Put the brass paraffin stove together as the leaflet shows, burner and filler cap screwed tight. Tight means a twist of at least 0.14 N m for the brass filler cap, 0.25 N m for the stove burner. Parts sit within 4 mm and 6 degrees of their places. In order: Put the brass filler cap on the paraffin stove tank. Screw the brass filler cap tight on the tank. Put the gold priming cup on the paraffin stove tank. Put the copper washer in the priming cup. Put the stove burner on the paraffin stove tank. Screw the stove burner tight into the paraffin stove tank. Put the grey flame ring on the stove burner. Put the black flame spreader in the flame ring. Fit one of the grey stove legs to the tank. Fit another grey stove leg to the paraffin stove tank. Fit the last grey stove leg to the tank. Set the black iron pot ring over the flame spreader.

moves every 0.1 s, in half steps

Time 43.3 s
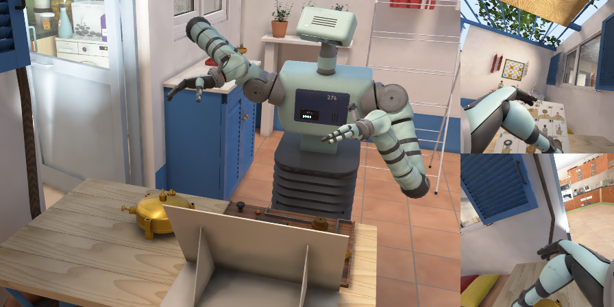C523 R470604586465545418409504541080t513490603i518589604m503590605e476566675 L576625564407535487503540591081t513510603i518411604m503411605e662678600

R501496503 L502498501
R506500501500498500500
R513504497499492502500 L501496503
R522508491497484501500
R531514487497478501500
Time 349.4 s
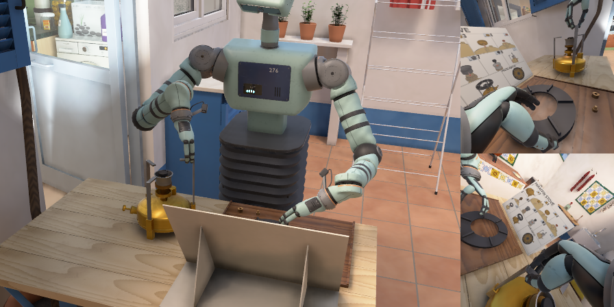C523 R475647572506600500516499401008t513528604i518548605m504548605e429641645 L553686554462579548578500562062t512498605i518424606m503423606e622657611

hold
R499498502
R499504502e508510502
R501508503
R501508503
R501508503
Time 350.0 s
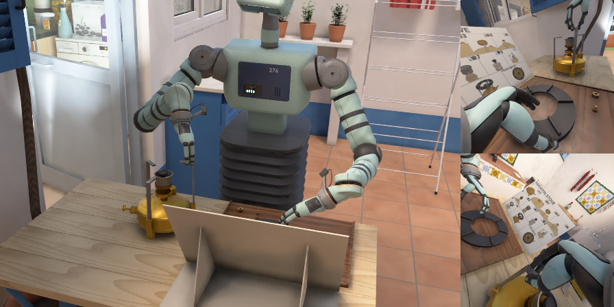C523 R475649572506600500516499401008t513528604i518548605m504548605e431643646 L553686554462579548578500562062t512498605i518424606m503423606e622657611

R501508503
R501508503
R499508502
R499508502m500496499
R501506503
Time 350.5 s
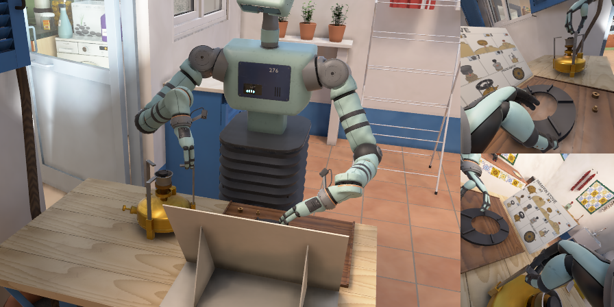C523 R475652572506600500516499401008t513528604i518548605m504548605e431644648 L553686554462579548578500562062t512498605i518424606m503423606e622657611

R501506503
R499508502
R499508502
R501504503
R501502503
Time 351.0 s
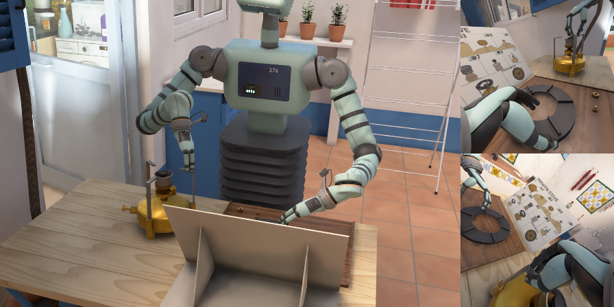C523 R475655572506600500516500401007t513528604i518548605m504548606e432646649 L553686554462579548578500562062t512498605i518424606m503423606e622657611

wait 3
Rt500505499i500497499m500498499
Rt500501500i500499500m500499500
Rt500499500i500501500m500501500
Rt500499500i500502500m500502500
Rt500498500i500502500m500503500
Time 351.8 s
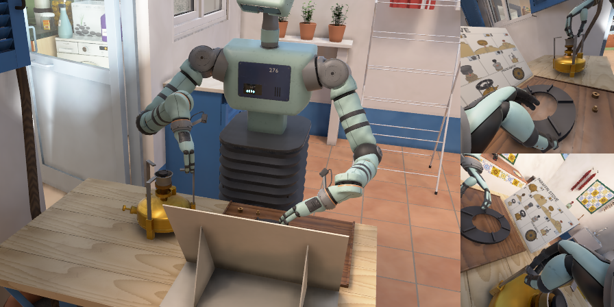C523 R475655572506600500516499401011t513526604i518550605m504549606e432646649 L553686554462579548578500562062t512498605i518424606m503423606e622657611

Rt500498500i500503500m500503500
Rt500494500i500508500m500509500
Rt500495500
Rt500497500
hold
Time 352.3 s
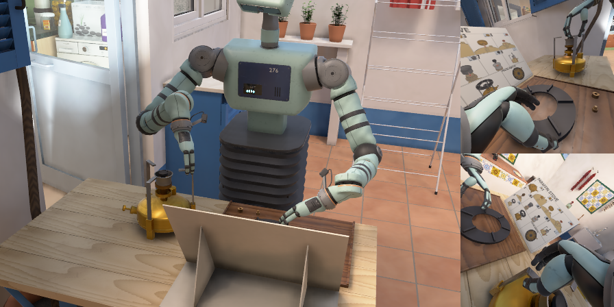C523 R475655572506600500516499401025t513520604i518558605m504559606e432646649 L553686554462579548578500562062t512498605i518424606m503423606e622657611

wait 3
R501492503
R501482503500502500500
R502468501
R504460497499504497500
R511460492499510493500
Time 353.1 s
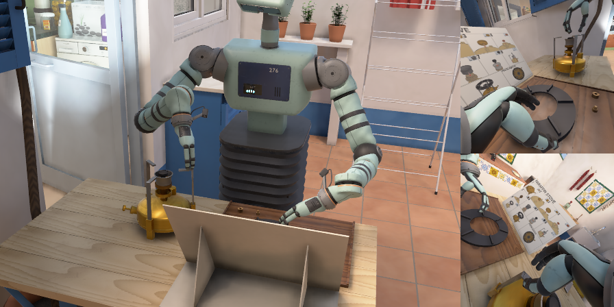C523 R476650572507600500514499401025t513520604i518558605m504559606e431643646 L553686554462579548578500562062t512498605i518424606m503423606e622657611

R518468487498516490500e517496475
R528482480496522485500e527508478
R531494478495526482500e531514482
R532502476495528482500
R532508476495528484500
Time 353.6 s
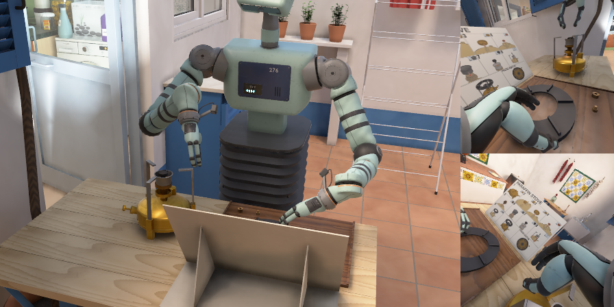C523 R483646566520598495493496400025t513520604i518558605m504559606e437644641 L553686554462579548578500562062t512498605i518424606m503423606e622657611

R531518478495528484500
R529526478495528484500
R528532480495528484500
R529536481495530484500
R528540480495530484500
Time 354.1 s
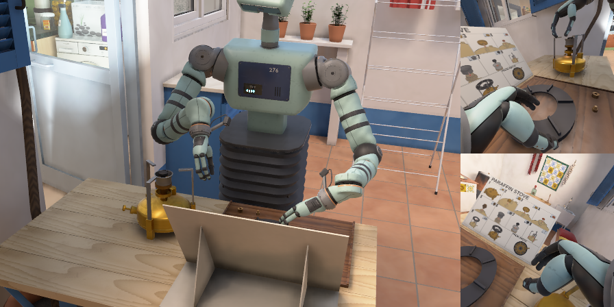C523 R492654559532593483465495406025t513520604i518558605m504559606e448652641 L553686554462579548578500562062t512498605i518424606m503423606e622657611

R530542479495530484500
R534544477494530486500
R537548476494530486500
R538550472494530486500e544514497
R542554469493530487500e528500485
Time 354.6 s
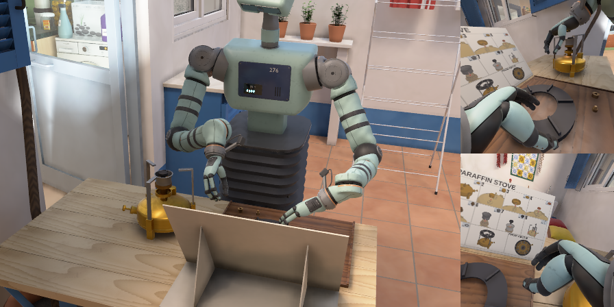C523 R501667551538587469440498420025t513520604i518558605m504559606e461658642 L553686554462579548578500562062t512498605i518424606m503423606e622657611

R546558467493528487500e516486472
R546560465490526488500e514478462
R544558466490522488500e529482468
R539548470491516491500e540492478
R528532480494510495500e534496486
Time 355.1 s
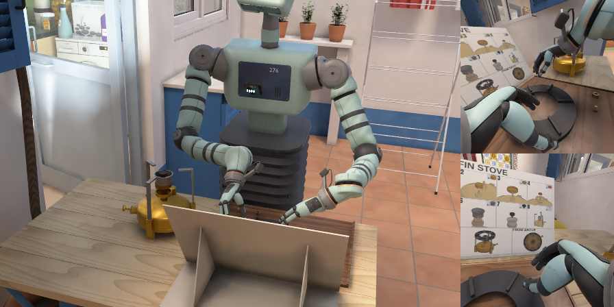C523 R514683540538580454423500436025t513520604i518558605m504559606e468655634 L553686554462579548578500562062t512498605i518424606m503423606e622657611

R516518490497506496500e521496490
hold
hold
hold
hold
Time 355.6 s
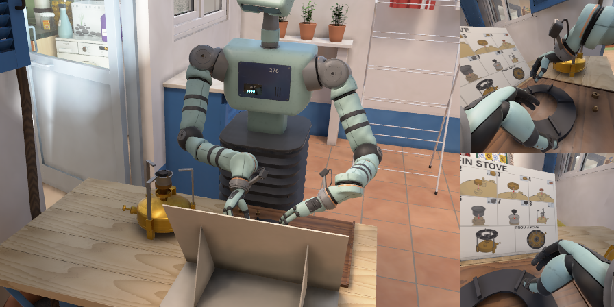C523 R516686538538579452422500438025t513520604i518558605m504559606e471654633 L553686554462579548578500562062t512498605i518424606m503423606e622657611

hold
hold
R497498501
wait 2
Ri500501500
Rt500497501i500504501m500497498
Rt499488502i498514502m500487489
Rt499478501i496523501m501481476
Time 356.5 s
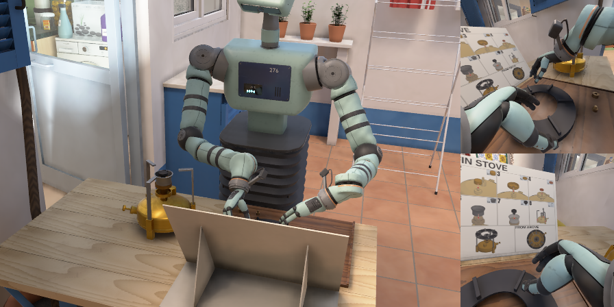C523 R516686538538579452422500438033t512513606i517567607m504550599e471654633 L553686554462579548578500562062t512498605i518424606m503423606e622657611

Rt500474498i495525497m501482464
Rt501480497m501492471
Rm501498482
Rm500499493
Rm500499497
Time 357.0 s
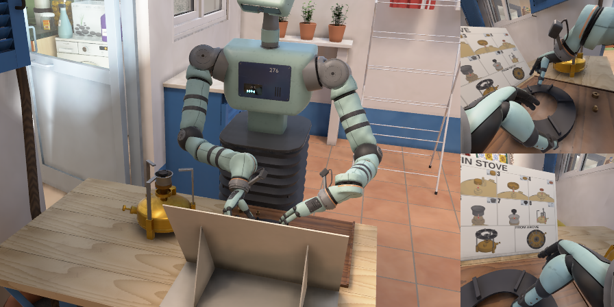C523 R516686538538579452422500438058t513490603i513585605m505537564e471654633 L553686554462579548578500562062t512498605i518424606m503423606e622657611

hold
Rm500500499 Lt500501500i499498500m500503499
Ri500504499 Lt501505500i498494500m500517493
Lt500509499i496490499m501535477
Lt500511499i496490498m502534463
Lm503521469
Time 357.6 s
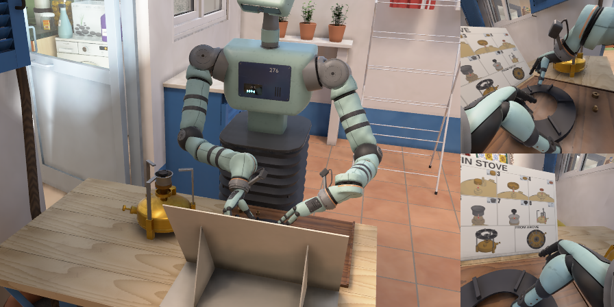C523 R516686538538579452422500438060t513489603i513588604m505537562e471654633 L553686554462579548578500562059t512508604i514412604m505460576e622657611

hold
Lm500502494
Lm500501495
Lm500500496
hold
hold
